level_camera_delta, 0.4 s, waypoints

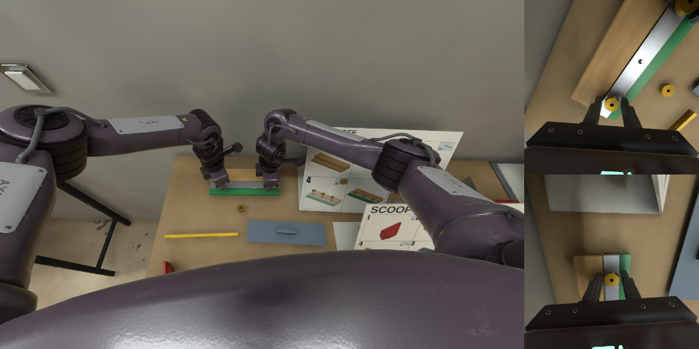R 25 703 367, 0 100 0, 7 0 -100, 34. L -147 703 368, 0 100 -1, 47 -1 -88, 34. Base. Head -8 60. Camera 1584, 0 87 50, 100 0 0

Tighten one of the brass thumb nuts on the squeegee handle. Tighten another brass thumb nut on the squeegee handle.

R500499500500397500500 L500499500500397500500 B500500500 E499500
